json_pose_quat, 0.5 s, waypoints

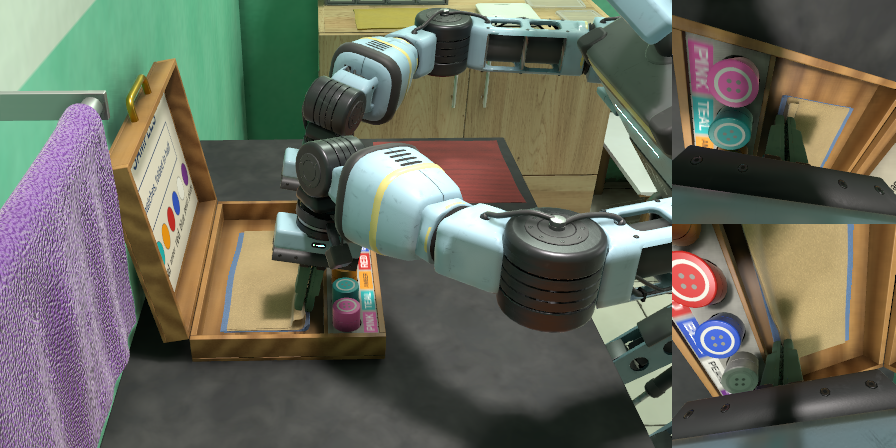R 642 -53 40, 20 0 -98, 98 0 20, 2. L 645 131 38, 19 0 -98, 98 2 19, 2. Base. Camera 623 975 680, -2 -85 -53, -100 2 0
{"right": {"position": [0.642, -0.053, 0.040], "rotation": [0.074, 0.704, 0.702, 0.070], "gripper": 0.002}, "left": {"position": [0.645, 0.131, 0.038], "rotation": [0.068, 0.698, 0.710, 0.065], "gripper": 0.002}, "base": [0.000, 0.000, 0.000]}

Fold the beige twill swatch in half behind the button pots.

{"right": {"gripper": 0.013}, "left": {"gripper": 0.013}}
